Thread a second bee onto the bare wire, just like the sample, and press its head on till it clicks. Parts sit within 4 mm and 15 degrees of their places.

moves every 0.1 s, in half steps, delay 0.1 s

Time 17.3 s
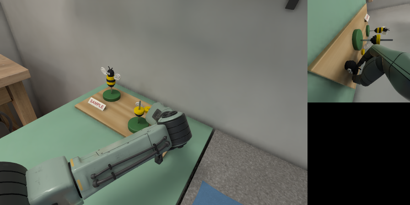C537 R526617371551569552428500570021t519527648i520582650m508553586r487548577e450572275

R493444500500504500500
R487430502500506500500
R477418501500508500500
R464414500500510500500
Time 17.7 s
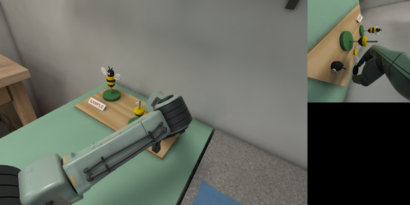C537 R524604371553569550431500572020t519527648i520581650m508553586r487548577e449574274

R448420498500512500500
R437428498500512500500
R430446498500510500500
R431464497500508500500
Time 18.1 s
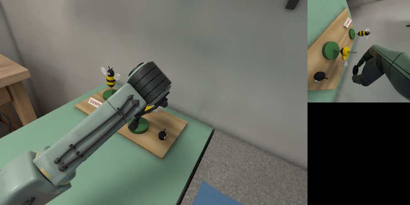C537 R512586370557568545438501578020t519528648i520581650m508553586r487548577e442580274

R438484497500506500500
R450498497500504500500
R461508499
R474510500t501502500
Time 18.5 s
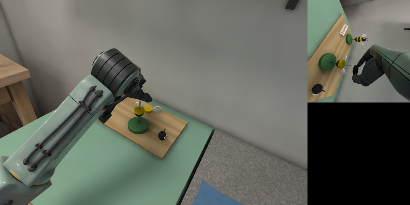C537 R500583369559568543441501581020t519528648i520581650m508553586r487548577e433585273

R486508500
hold
R500500500
hold
hold
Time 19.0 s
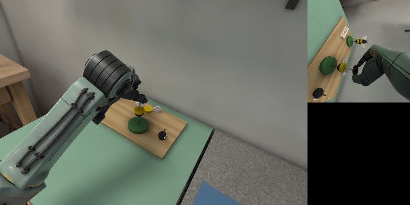C537 R497585369559568543441501581020t520528648i520581650m508553586r487548577e431587272

R500502500
R503506501
R503508501
R500506500
R499506498
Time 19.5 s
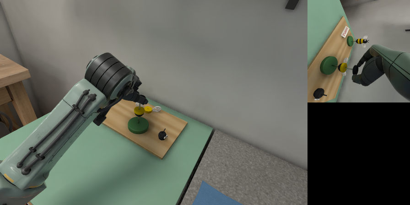C537 R497586369559569543441501581020t520528648i520581650m508553586r487548577e431587272

R500504500
R500504500
R500506500
R500510500
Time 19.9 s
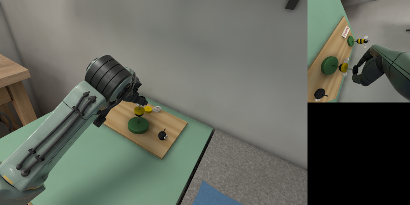C537 R497587369559568543441501581020t520528648i520581650m508553586r487548577e430587272

R500512500
R498516501
R500520500
R500520500
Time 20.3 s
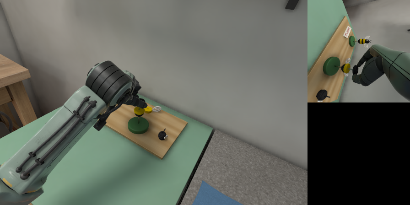C537 R497590369559569543441501581020t520528648i520581650m508553586r487548577e429588271

R500520500
R500518500
R500516500
R500512500
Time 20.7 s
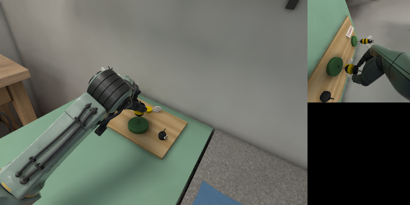C537 R497594369559568543441501581020t520528648i520581650m508553586r487548577e428589270

R499508498
hold
hold
hold
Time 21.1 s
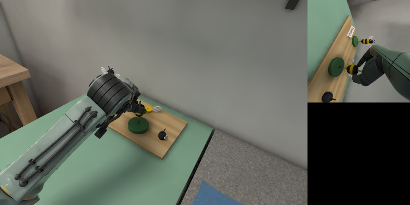C537 R497596369559568543441501581020t520528648i520581650m508553586r487548577e427590269

R500498500i500498500
R500496500t500501500i500499500
R500496500t500499500i500501500
R501494502
R501482504498502501500t500499500i500501500
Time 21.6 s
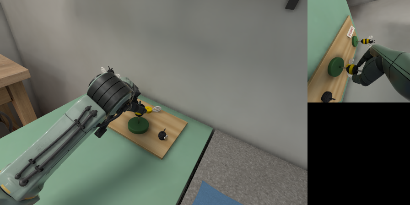C537 R497595369559568543441501581021t520527649i520581650m508553586r487548577e428590269

R502468511499508503500t500499500i500501500
R506460532499520506500t500497500i499503500
R511460553495534511500t500493500i499508500m500500501r500500501
R513476571496546512500t500491500i500511500m500500502r500500502
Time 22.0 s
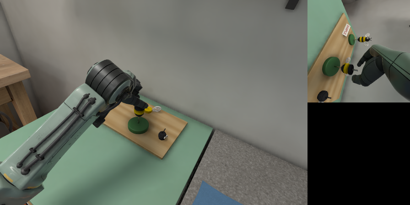C537 R498589372561570537448500585023t520525649i520583650m508553586r487548577e429587274

R516496578497554509500t500492500i500510500
R515516574496556505500t500496500m499500502r500500502
R511530564497556502500t500499500
R509546549498554497500
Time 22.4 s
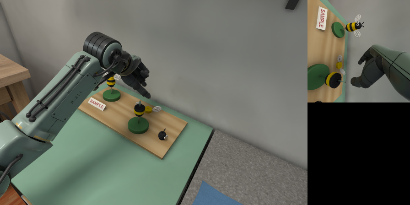C537 R502588387564576510484501599038t520516649i520595650m508553588r487548579e429578289

R506554539499550491500t500501500
R501560528500544488500
R499558520498538487500
R499556513498532487500
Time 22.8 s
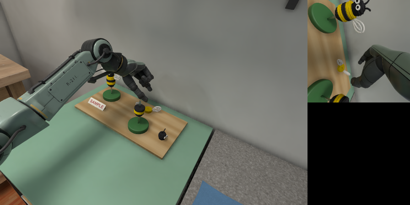C537 R504600395565574483523502597038t520517649i520595650m508553589r487548580e424571300

R501552509500524488500
R499542506500516493500
R498530501499508496500
R498518501501502497500
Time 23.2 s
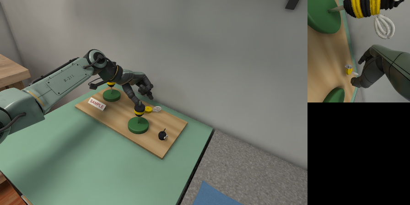C537 R504610396565569469542501591038t520517649i520595650m508553589r487548580e422565307

hold
R500502500
hold
hold
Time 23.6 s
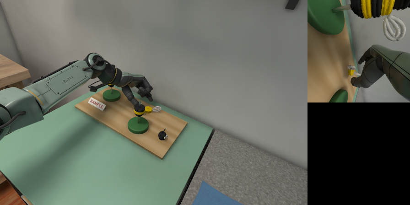C537 R504613396566568468543500590038t520517649i520595650m508553589r487548580e421565307

hold
R503508498t500502500i500497500
R507516496t500505500i500495500
R508518495i500495500
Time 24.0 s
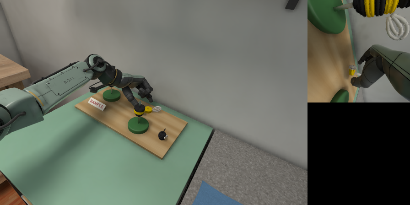C537 R504614396566568468543500590036t520518649i520594650m508553589r487548580e421565307

R508518497t500504500i500494500
R506514498t500504500i500494500
R503508498i500494500
Rt500503500i500494500
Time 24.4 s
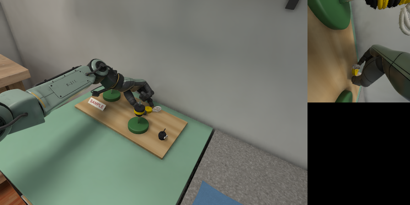C537 R506617395566568468543500590027t520523649i520587650m508553589r487548580e422564307

Rt500504500i500493500
Rt500504500i501493500
Rt500504500i501493500
Rt500504500i501493500
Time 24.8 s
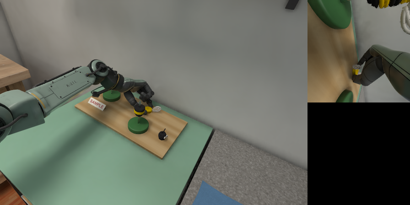C537 R506618395566568468543500590020t520527649i521580651m508553589r487548580e423564307

Rt500501500i500497499
Rm500500499r500500498
Rm500500498
R500498500r500500498
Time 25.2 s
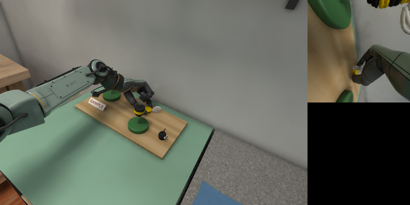C537 R506618395566568468543500590020t520527649i521578650m508553589r487548579e422564307

R500484500
R499468498500498500500
R497452495500490500500
R496442491500484500500
